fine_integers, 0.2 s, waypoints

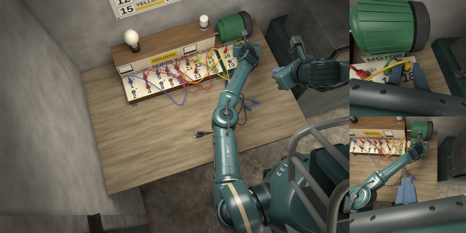R 400 -41 1260, 53 8 -84, 26 -96 8, 0. L 711 -115 932, 70 -30 -65, -38 -92 2, 24. Base. Camera 80 329 2051, 34 -3 -94, -30 -95 -8
40046,-4106,126002,-29829,-4296,-8829,0,71091,-11451,93180,26485,-5110,12149,2391,0,0,0

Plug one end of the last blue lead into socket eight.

40043,-4095,125997,-29822,-4299,-8835,0,70250,-11055,94048,26494,-5118,12210,2393,-19,17,0
